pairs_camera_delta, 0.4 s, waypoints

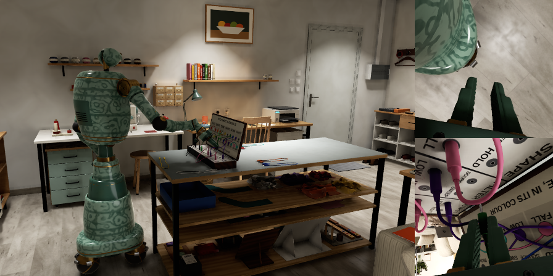R 60 50 2198, 73 67 -13, 34 -19 92, 11. L -856 333 2589, -13 99 5, -79 -13 60, 20. Base. Camera 1404, 1 -98 -20

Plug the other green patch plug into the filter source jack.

R: position x=-2 y=+25 z=-3 rotation rx=-0.5 ry=+2.2 rz=+1.1 grip=-11 | L: position x=+0 y=+0 z=+0
